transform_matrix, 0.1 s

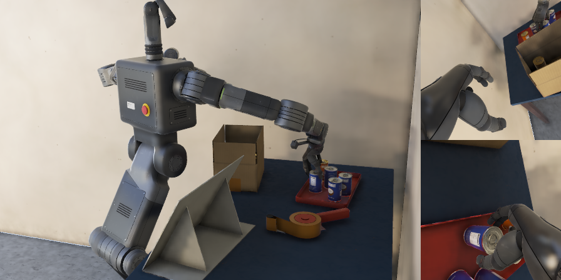R 498 -361 834, 11 -31 -94, 40 88 -24, 64, tips 15 7 124, 24 86 125, 6 86 125, -10 40 66, -22 39 59. L 418 246 1114, 13 -12 -98, -69 70 -17, 75, tips 15 -2 124, 24 -92 125, 6 -91 125, -10 -40 66, -21 -39 59. Base. Camera -1048 -1508 1592, 62 72 -30, 75 -66 -4
right matrix: -0.909 0.401 0.111 0.498 0.352 0.884 -0.309 -0.361 -0.222 -0.242 -0.945 0.834; gripper: 0.064; thumb: 0.015 0.007 0.124; index: 0.024 0.086 0.125; middle: 0.006 0.086 0.125; ring: -0.010 0.040 0.066; little: -0.022 0.039 0.059
left matrix: -0.710 -0.693 0.125 0.418 -0.704 0.699 -0.122 0.246 -0.003 -0.175 -0.985 1.114; gripper: 0.075; thumb: 0.015 -0.002 0.124; index: 0.024 -0.092 0.125; middle: 0.006 -0.091 0.125; ring: -0.010 -0.040 0.066; little: -0.021 -0.039 0.059
base: 0.000 0.000 0.000

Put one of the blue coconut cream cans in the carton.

right matrix: -0.909 0.401 0.111 0.498 0.352 0.884 -0.309 -0.361 -0.222 -0.241 -0.945 0.834; gripper: 0.054; thumb: 0.015 0.012 0.124; index: 0.024 0.081 0.125; middle: 0.006 0.081 0.125; little: -0.021 0.039 0.059
left matrix: -0.710 -0.693 0.126 0.419 -0.704 0.700 -0.122 0.246 -0.004 -0.175 -0.985 1.114; index: 0.023 -0.092 0.125; ring: -0.010 -0.040 0.067
